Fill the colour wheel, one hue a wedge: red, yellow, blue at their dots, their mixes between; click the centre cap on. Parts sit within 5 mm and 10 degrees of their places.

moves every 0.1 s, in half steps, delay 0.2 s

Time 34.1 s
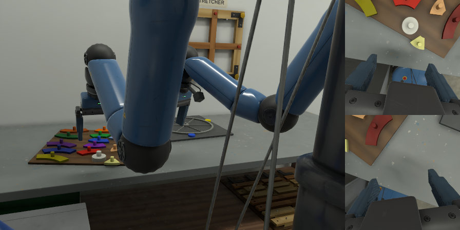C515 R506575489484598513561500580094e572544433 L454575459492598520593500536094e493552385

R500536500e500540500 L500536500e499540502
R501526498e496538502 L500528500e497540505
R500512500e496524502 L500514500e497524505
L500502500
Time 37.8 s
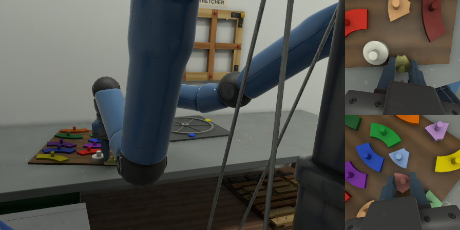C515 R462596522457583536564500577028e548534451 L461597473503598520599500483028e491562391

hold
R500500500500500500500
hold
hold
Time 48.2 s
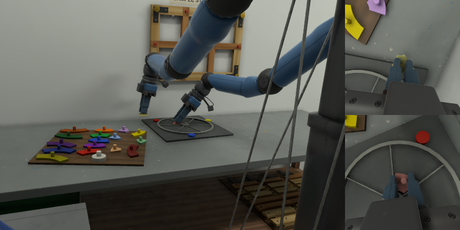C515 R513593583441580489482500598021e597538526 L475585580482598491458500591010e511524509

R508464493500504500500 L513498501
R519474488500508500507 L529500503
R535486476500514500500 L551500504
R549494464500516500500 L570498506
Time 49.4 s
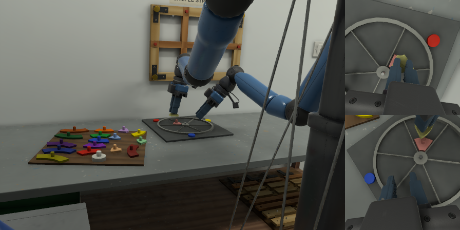C515 R539584564440580506511500599028e620561497 L514585584481598491458500591010e532530509

R512500491 L556508507500500500500
L536516505
R497500501500500500500 L517524503
L503528499
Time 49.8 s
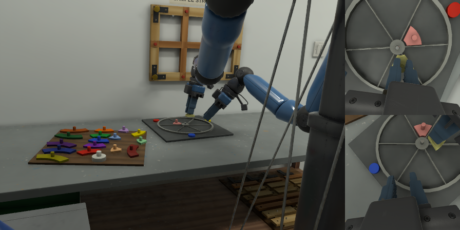C515 R544584560440580510517500599028e623563493 L529587585481598491458500591010e538528511

L498524499
R501500498 L500518500
L500508500
hold
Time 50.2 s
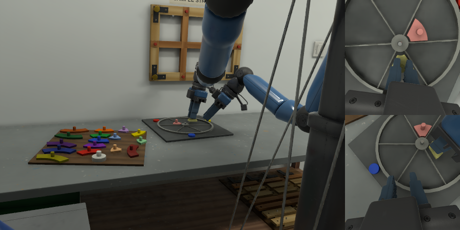C515 R543584560440580510517500599028e623563493 L530592585481598491458500591010e538527511

hold
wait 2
R497500498 L498498499
hold
hold
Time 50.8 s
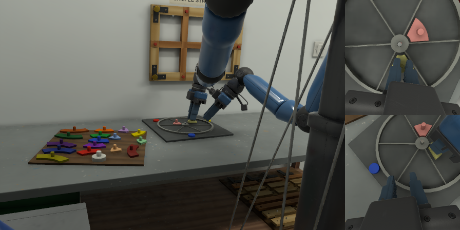C515 R543584560440580510517500599028e623563493 L530593585481598491458500591010e538527511

hold
L501506498500502500500
L502512497
R500500500 L502514497
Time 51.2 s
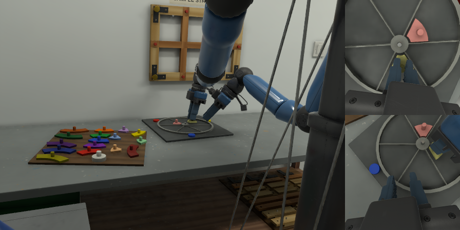C515 R543584560440580510517500599028e623563493 L530593585481598491459500591010e538527511

L500510500
L498506499
L495504497
hold
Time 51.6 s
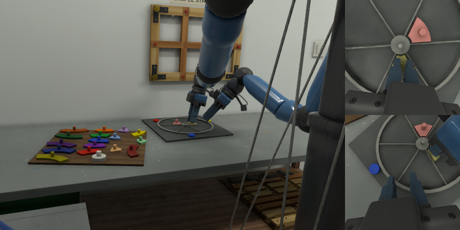C515 R543584560440580510517500599028e623563493 L530595585481598491459500591010e538528511

L499502497500500500511
hold
hold
hold
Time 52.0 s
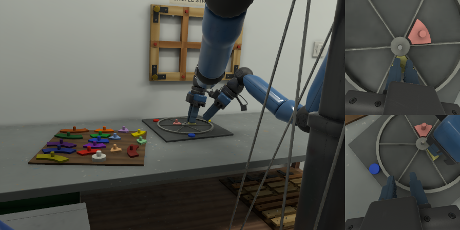C515 R543584560440580510517500599028e623563493 L530596585481598492459500591010e538528510

hold
hold
L500496500
L500486500
L500472500
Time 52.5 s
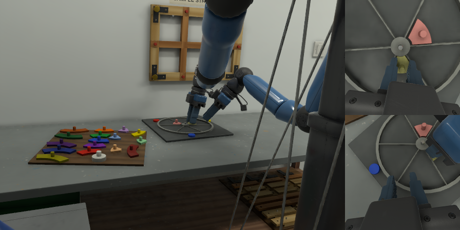C515 R543584560440580510517500599028e623563493 L530596585481598491459500591021e538528510

L500462500
L497460498
L490466490
L481476477500502500507
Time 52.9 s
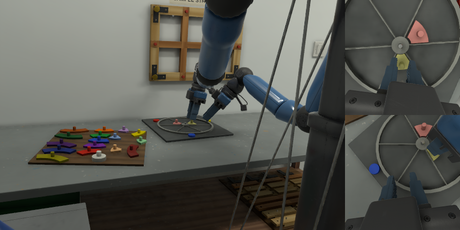C515 R543584560440580510517500599028e623563493 L530591585481598492459500591021e538529510

L465488464500510500500
L451496449500518500500
L439500437499526502500
L433500431499532502500
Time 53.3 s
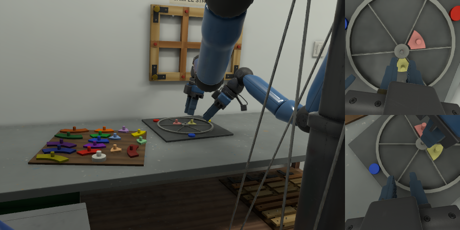C515 R543584560440580510517500599028e623563493 L524585579481598493464500593021e535539501

L432500430498536499500
R498500499 L433500431498536499500
R488500500499500497500 L433500431499534502500
R476500502499500495500 L433500431499534502500
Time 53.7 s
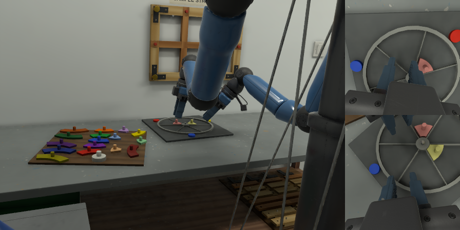C515 R543584560440580510517500599028e623563493 L509585564480598498488500599028e529550487

R455500502499500490500 L433500431500536500500
R436500502499500490500 L433500431500536500500
R422498503499500490500 L432502430499534502500
R415500504499500490500 L433500431499534502500
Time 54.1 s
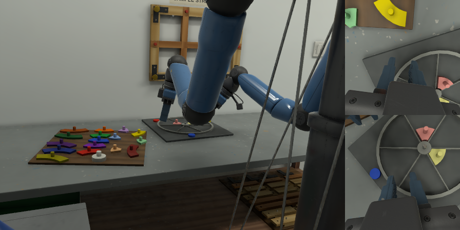C515 R537584560444582509517500599028e619561496 L497585551480598503512499599028e526556476

R412500504499500490500 L433500431498536499500
R413500503499502490500 L435500432498536499500
R413498503499502490500 L439500437499536502500
R413498503499500490500 L447500444499536502500
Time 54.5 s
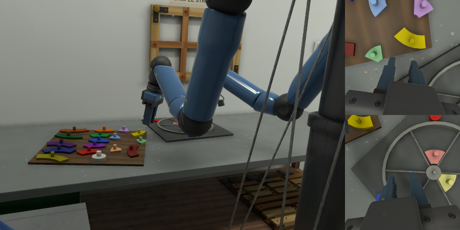C515 R517585561451587508517500599028e601552505 L480585533482598509541499591028e523561462

R420498502499500490500 L461500459499534502500
R429498503499500490500 L477500475500534500500
R450500503500500493500 L498498492500536500500
R469500501499500495500 L516498505499534502500
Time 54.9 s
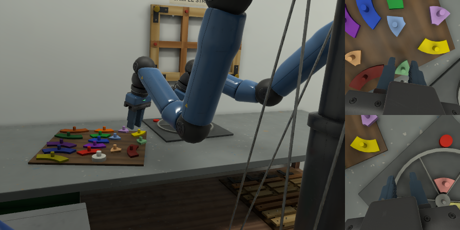C515 R498585562458591507517500599028e585539511 L470586523484598513563500577028e521562456

R487500502 L530500513499530502500
L536500514500522500500
R503498499 L531498511500512500500
R501498498 L521498508
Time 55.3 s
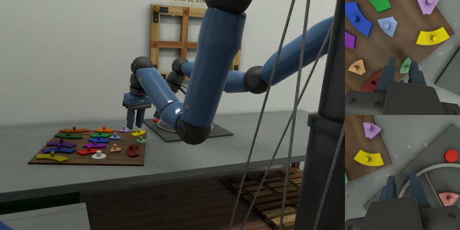C515 R492585562462592506517500599028e580534513 L474586524487598517580500560028e523563455

L510500503
hold
hold
hold
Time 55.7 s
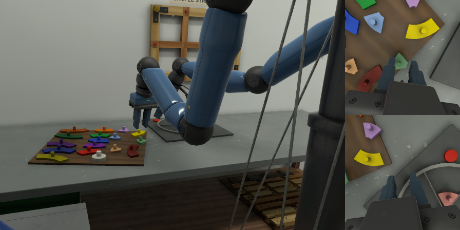C515 R492585562461592506517500599028e580535513 L478585525488598517582500557028e524563455

B500501500
B498505500
B496512500
B493521501
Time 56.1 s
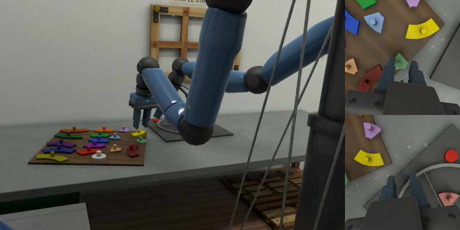C515 R492585562461592506517500599028e580535513 L477585525488598517582500557028e524563455

R496500495501500498500 B490529501
B488535501
B487540501
R498498499 B486543501
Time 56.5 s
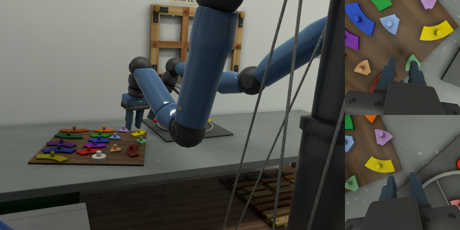C515 R484585555462592506517500599028e574535507 L469585519488598517582500557028e517563449

B485544501
B485544501
B486542502
B488538501
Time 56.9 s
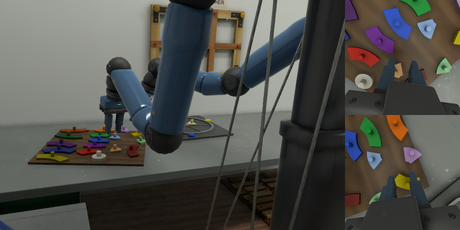C515 R465585540462592506517500599028e554534492 L451585504488598517582500558028e498563434

B489532501
B491526501
B494518501
B497510500
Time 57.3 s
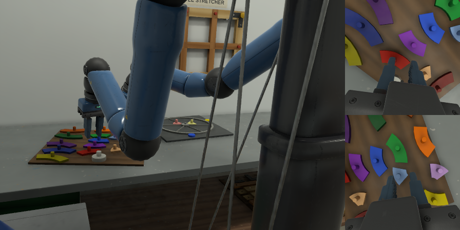C515 R452585530462592506516500599028e541534482 L438586493488598517581500558028e485563423

hold
hold
hold
hold
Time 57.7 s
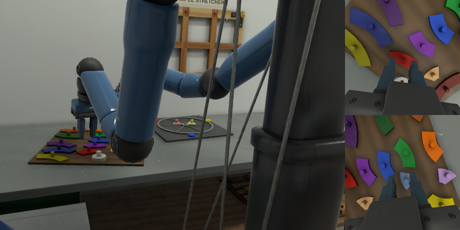C515 R450585529462592506516500599028e539534480 L436585492488598517581500558028e483563422

hold
hold
hold
hold
